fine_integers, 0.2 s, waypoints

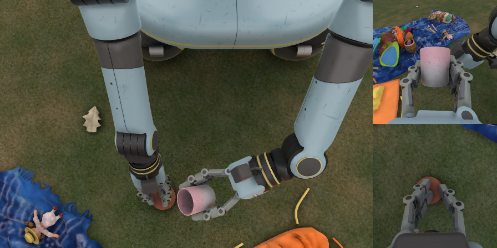R 528 -172 26, 46 11 -88, 22 -98 0, 18. L 540 -90 181, 34 -86 -37, -94 -32 -13, 46. Camera 560 -100 888, -24 0 -97, 0 100 0
52802,-17165,2616,-29759,-3283,-7423,1827,53954,-9002,18096,17450,-13741,13004,4563

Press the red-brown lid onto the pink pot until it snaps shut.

50803,-17799,2166,-29856,-3336,-7304,1714,53993,-9057,18066,17458,-13756,12971,3620
